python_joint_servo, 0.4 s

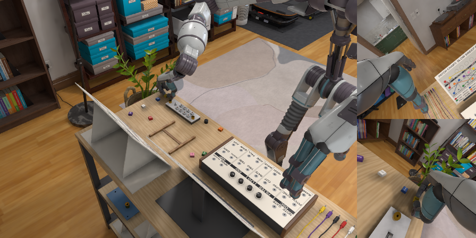R joints 67 62 -80 106 34 -93 125, 602 -440 4, 1 0 -100, 28 -96 0, 3, tips 24 40 133, 27 73 136, 9 54 89. L joints 99 64 -60 88 73 -80 20, 771 487 483, 0 0 -100, -100 0 0, 119, tips 22 14 152, 30 -130 154, 6 -130 154. Torso joints 534. Base. Camera 1186 668 936, -38 -65 -66, -86 52 -1
right.servo_j([1.165, 1.077, -1.402, 1.856, 0.600, -1.623, 2.184])
right.gripper.move(0.003)
right.move_thumb(0.024, 0.040, 0.133)
right.move_index(0.027, 0.073, 0.136)
right.move_middle(0.009, 0.054, 0.089)
left.servo_j([1.722, 1.117, -1.039, 1.533, 1.271, -1.403, 0.355])
left.gripper.move(0.119)
left.move_thumb(0.022, 0.014, 0.152)
left.move_index(0.030, -0.130, 0.154)
left.move_middle(0.006, -0.130, 0.154)
torso.move(0.534)
base.move(0.000, 0.000, 0.000)

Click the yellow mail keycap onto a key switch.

right.servo_j([1.180, 1.083, -1.384, 1.883, 0.617, -1.658, 2.175])
right.gripper.move(0.000)
right.move_thumb(0.024, 0.048, 0.130)
right.move_index(0.028, 0.065, 0.133)
right.move_middle(0.009, 0.054, 0.083)
